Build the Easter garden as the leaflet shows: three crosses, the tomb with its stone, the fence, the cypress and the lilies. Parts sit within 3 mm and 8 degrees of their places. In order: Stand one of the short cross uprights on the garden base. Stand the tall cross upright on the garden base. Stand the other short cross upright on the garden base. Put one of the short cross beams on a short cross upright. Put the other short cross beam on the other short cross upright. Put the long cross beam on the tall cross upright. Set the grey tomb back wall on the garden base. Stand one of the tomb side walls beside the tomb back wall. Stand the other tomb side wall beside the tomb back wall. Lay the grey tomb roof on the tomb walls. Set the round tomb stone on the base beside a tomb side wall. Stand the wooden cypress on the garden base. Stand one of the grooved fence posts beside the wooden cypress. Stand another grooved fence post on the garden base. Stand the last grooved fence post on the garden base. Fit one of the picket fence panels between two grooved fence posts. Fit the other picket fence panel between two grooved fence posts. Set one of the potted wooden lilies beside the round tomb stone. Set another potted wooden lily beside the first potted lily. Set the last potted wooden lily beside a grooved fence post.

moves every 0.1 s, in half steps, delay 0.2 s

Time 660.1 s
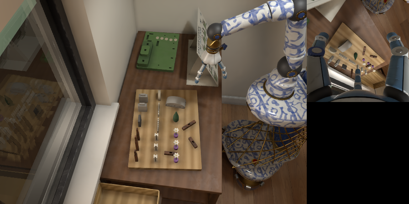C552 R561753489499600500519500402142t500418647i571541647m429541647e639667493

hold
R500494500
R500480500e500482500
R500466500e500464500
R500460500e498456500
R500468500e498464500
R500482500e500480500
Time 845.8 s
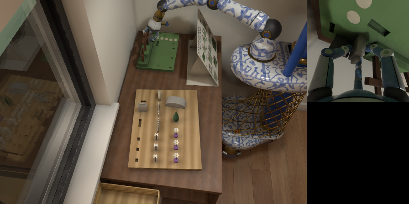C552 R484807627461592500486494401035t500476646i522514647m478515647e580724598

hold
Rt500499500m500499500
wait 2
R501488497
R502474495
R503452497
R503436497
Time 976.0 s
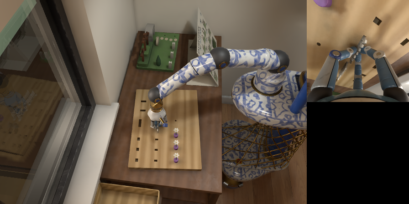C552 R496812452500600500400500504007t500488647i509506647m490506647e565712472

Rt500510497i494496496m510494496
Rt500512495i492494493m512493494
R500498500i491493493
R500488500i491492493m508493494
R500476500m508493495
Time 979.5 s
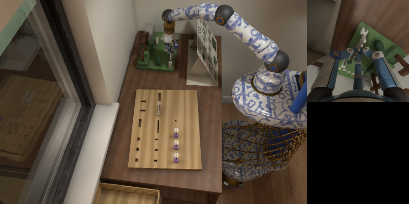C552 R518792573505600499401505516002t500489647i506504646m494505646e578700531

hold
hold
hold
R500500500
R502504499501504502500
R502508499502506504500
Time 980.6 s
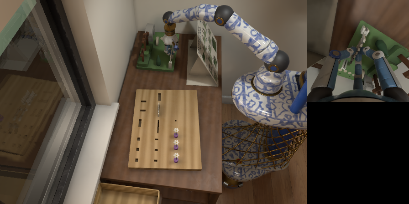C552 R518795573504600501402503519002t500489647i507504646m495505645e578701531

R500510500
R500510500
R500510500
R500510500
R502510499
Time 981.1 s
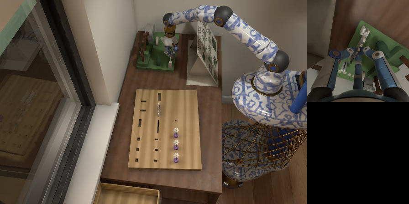C552 R518798573503600501402503520002t500489647i507504646m495505645e577702532

R500510500
R500510500
R500510500
R501510502
R501510502
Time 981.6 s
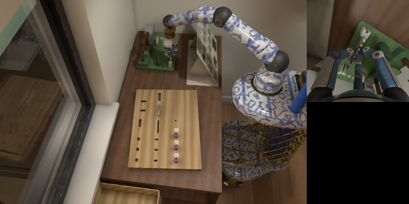C552 R518801573504600501402503520002t500489647i507504646m495505645e577703532

R500510500
R500510500
R500510500
R500510500
R500510500
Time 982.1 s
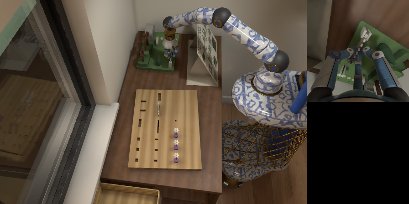C552 R518804573503600501402503520002t500489647i507504646m494505645e576705533

R500510500
R500510500
R500510500
R500510500
R500510500
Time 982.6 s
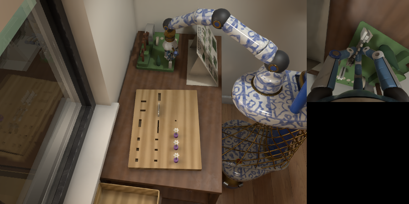C552 R518807573504600501402503520002t500489647i507504646m494505645e576706533

R500508500
R500504500
hold
hold
Rt500505497i497497498m504496497
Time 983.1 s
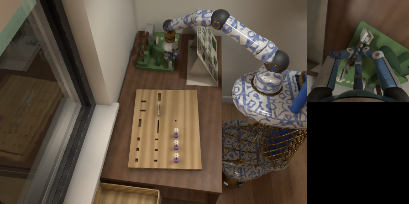C552 R518808573503600501402503520002t500489647i507504646m494505645e575707533

Rt500499500i499500500m501500500
Ri501500500m499500500
Rt500499500i502501500m498501500
Rt500499500i502501500
Rt500498500i503501500m497501500
Rt500495500i507503500m494503501
Ri506503500m494503501
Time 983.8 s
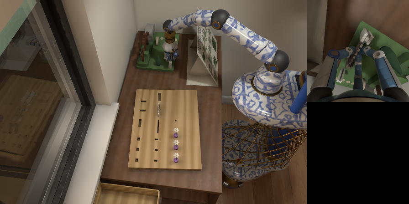C552 R518809573503600501402503520006t500486647i508505647m493506645e575707533

Rt500499500m495502501
hold
hold
Rm499500500
hold
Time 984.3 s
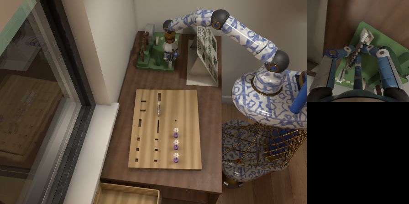C552 R518809573503600501402503520018t500483647i515509647m485509647e575707533

hold
R502488499
R501474497
R500460496
R499454492
R495462472500498500500
R488474446
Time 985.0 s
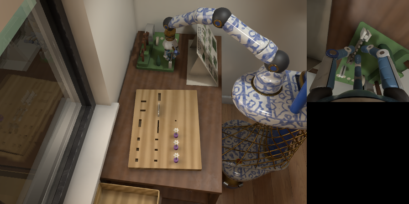C552 R518803573503600501402503520019t500483647i515509647m485509647e576704532

R481488419498496501500e492472451
R476496402498496501500e489474444
R475500393501494502500e490478446
R476504393500494500500e491482447
R476504393498496501500
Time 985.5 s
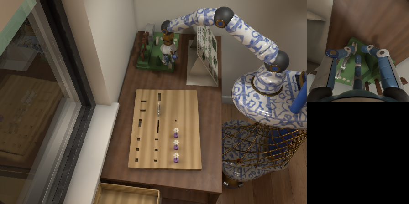C552 R514798554502600501401502517019t500483647i515509647m485509647e576697523

R475504394498496501500
R474504392498494501500
R474504392501494502500
R475504394501496502500
R475504394498496501500
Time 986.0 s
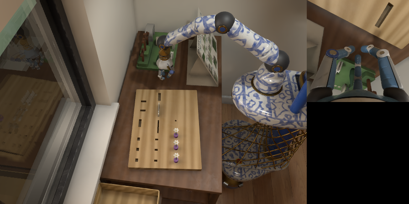C552 R507799525501600500401501512019t500483647i515509647m485509647e573693509

R475504393498494501500
R475504394499494503500
R477504395499494503500
R476506397
R480508411500496500500
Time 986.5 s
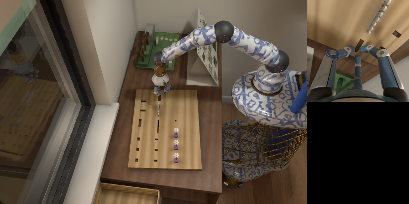C552 R501801497500600500400500507019t500483647i515509647m485509647e571695495

R484508431501496502500
R491512458
R495516483
R498514496
hold
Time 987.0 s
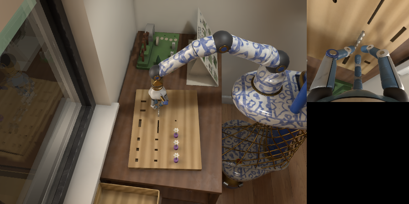C552 R497803479499600501400499504019t500483647i515509647m485509647e568700484

hold
R500498500
hold
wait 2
R501518502t500498499i501501500m498501500
R501536502
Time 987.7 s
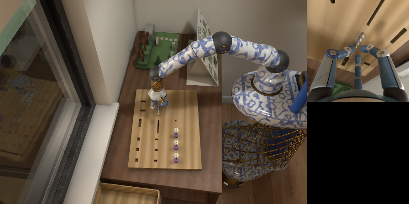C552 R497804478499600500400499504019t500483647i515509647m485509647e568701484

R501540502
R501530502
R503516501
R500506500
hold
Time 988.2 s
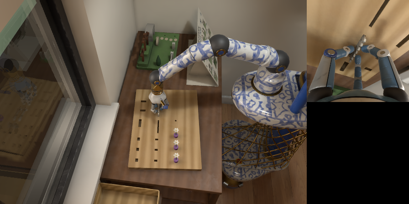C552 R497812479499600500400499504022t500481646i516509647m483510647e566705484

hold
Rt500502500i497498500m502498500
Rt500504500i495497500m504497500
Rm504497500
Rt500504501i495497500m505498500
Rt500504501i495497500m505498500
Rt500505500i495497500m505497500
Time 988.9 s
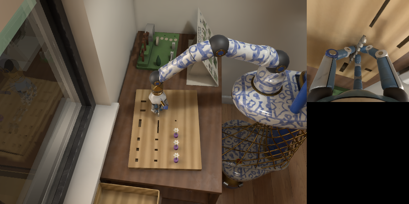C552 R497812479499600500400499504015t500484646i512507647m486508647e566705484

Rt500506500i495497500m505497500
Rt500501499i500499499m505497499
Rt500503499i498498499
Rt500506497i494495496m505496497
Rt500510495i489493494m507494495
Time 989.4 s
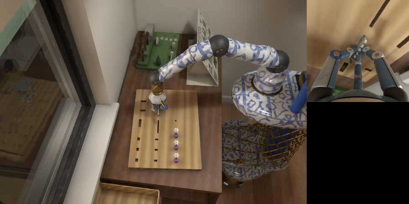C552 R497812479499600500400499504005t500488648i508505648m492506648e566705484

Rt500512494i487492492m510493493
R500498500i489492493
R500486500
R500474500m509493494
R501466502
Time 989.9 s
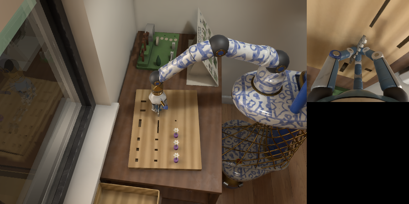C552 R497812479499600500400499504002t500488647i506505647m494505646e566705484

R502464506499500498500
R506468524
R511476545
R516480574499502498500
R521482595499504498500
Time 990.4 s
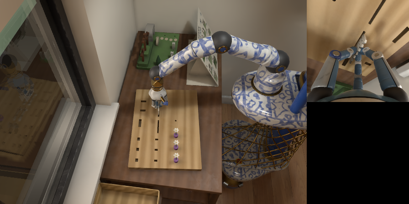C552 R497805481499600500400499504002t500489647i506505647m494505646e568700486

R523480605i491491494m508492494
R524480607501502497500
R524482607501504497500
R524482607
R524482607499504498500
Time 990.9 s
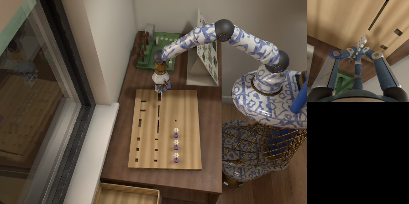C552 R502799505500600500400500506002t500488647i506504647m494504646e571694498

R525482606
R524482607501502497500
R524480607501504497500
R524484607
R524486609499504498500
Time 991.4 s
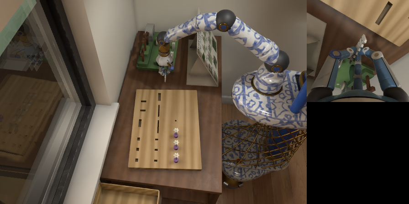C552 R508795533502600500400502509002t500488647i506504647m494504646e575692512

R524490609
R524494609501504497500
R524498607
R522498608501504497500
R524496609
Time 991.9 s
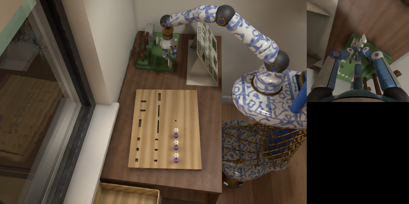C552 R514791562504600499401504513002t500488647i506504647m494504646e577697526

R523498605i492490493
R518500590502502499500
R514504570502504499500
R510512544
R504516520
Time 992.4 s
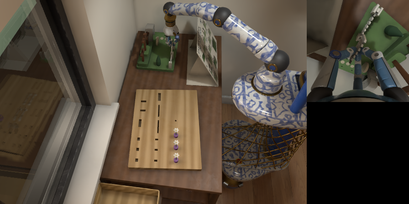C552 R520791590505600499401505515002t500488647i506504647m494504646e579710541

R500512506
Ri492491494m507492494
hold
hold
Ri489493493m510494494
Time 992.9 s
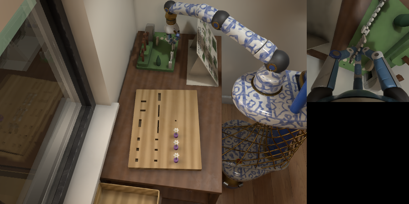C552 R521794596505600499401505516002t500488647i506504647m494504646e579717544

hold
hold
R500502500
R501504497500500504500
R501506497
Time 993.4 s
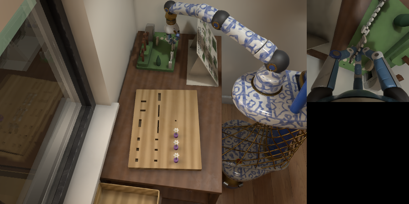C552 R521794596505600500401505516002t500489647i505505646m494505646e579716544

R501506497500500504500
R499508498
R500508500
R500510500
R500510500
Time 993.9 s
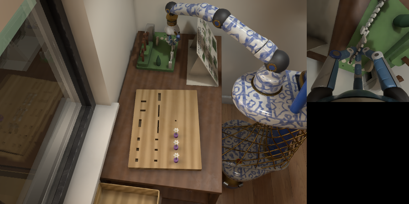C552 R521795595502600499401502516002t500489647i505505646m494505646e580714544

R502510499
R502510499
R500510500
R500510500
R500510500
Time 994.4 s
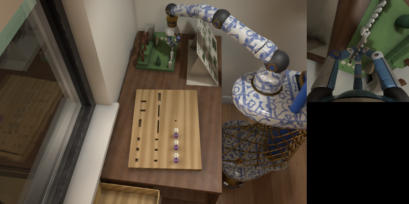C552 R521798595502600499401502516002t500489647i505505646m494505646e580715544

R500510500
R500510500
R500510500
R500510500
R500510500i490491493
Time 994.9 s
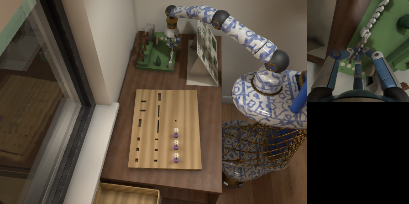C552 R521801595502600499401502516002t500489647i505505646m494505646e579716544

R500510500
R500510500
R500510500i489493493
R500510500
R500510500
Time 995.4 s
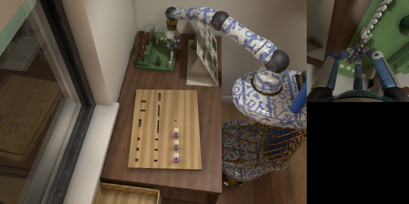C552 R521804595502600499401502516002t500488647i505504646m494505646e579718545

R500510500
R500510500
R500510500i489492493
R500510500
R500510500
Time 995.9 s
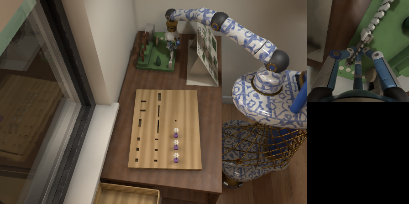C552 R521807595502600499401502516002t500489647i505505646m494505646e579719545

R500508500
hold
hold
Rt500505498i494496497m505496497
Rt500499500i499500500m501500500
Ri501500500m499500500
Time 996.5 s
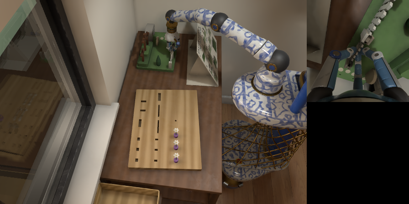C552 R521808595502600499401502516002t500489647i505505647m494505646e578720545

Rt500499500i501501500m499501500
Rt500499499i502501499m498501499
Rt500498499i502501499m498501499
Rt500493499i508504500m494503500
Rt500495500i508503501
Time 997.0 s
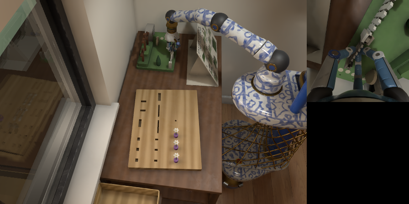C552 R521809595502600499401502516007t500486647i507506647m491506646e578721545

Rt500499500i506502500
Rm497501500
Ri501500500
Rm499500500
hold
hold
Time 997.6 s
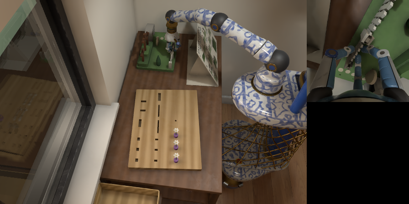C552 R521809595502600499401502516019t500483647i515509647m485509646e578721545

R502488499
R502474499
R501460497
R501454493
R500460470501500502500
R499472442
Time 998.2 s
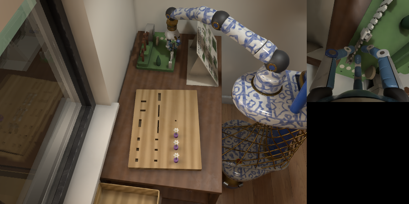C552 R521803595502600500401502516019t500483647i515509647m485509646e579717545

R498484414500498500500
R498492397500498500500
R499494390500498500500
R498494388500498500500
R498496388500498500500
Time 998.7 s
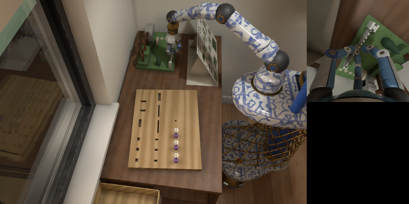C552 R521798575501600501401500515019t500483647i515509647m485509646e580700534

R497498386498498501500
R497496386498498501500
R496496389500498500500
R496496389500498500500
R498498388500498500500
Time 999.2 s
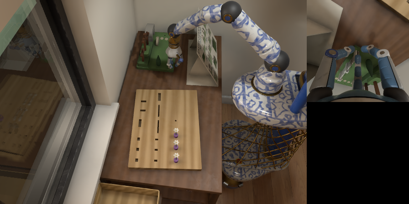C552 R521797545499600501401499513019t500483647i515509647m485509646e581687519

R498496388499498503500
R496496389499498503500
R496496389500498500500
R498496388500496500500
R498496388
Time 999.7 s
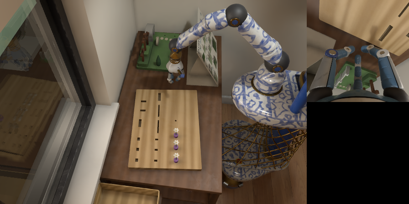C552 R520796516497600501401497512019t500483647i515509647m485509646e583681504

R498496388501498502500
R496496389
R496496387500498500500
R496496389498498501500
R498496388499498503500
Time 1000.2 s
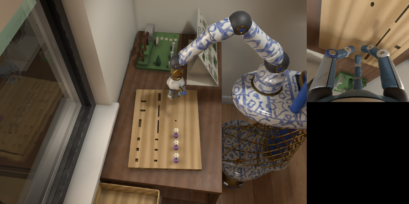C552 R520795486497600502401496510019t500483647i515509647m485509646e584679489

R498496388501498502500
R498496388501496502500e505514439
R496496389
R496494389499498503500
R496496389501498502500
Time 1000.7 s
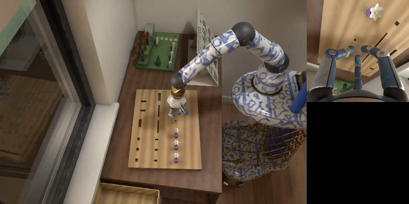C552 R519794456495600502400495507019t500483647i515509647m485509646e585681474

R496496389501498502500
R498496388499498503500
R499494390499498503500
R497494390
R496496393501498502500
